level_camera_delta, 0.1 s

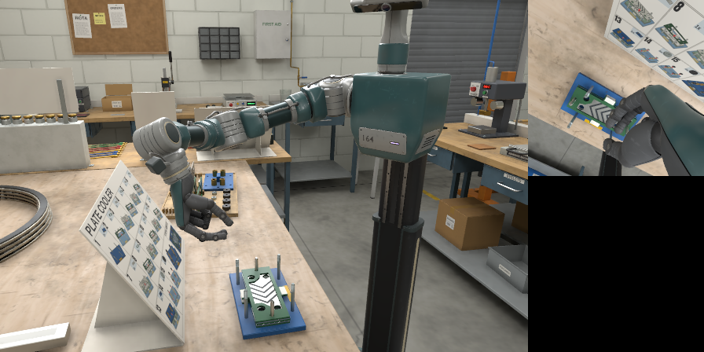R -85 350 702, 88 47 3, -47 88 -9, 13, tips 15 33 124, 24 61 126, 6 61 125, -10 40 65, -22 40 57. Base. Camera 545, 0 32 95, 100 0 0

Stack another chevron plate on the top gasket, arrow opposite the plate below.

R500442500500499499499t500501500i500500500m500500500r500500501l501500502 B500500500
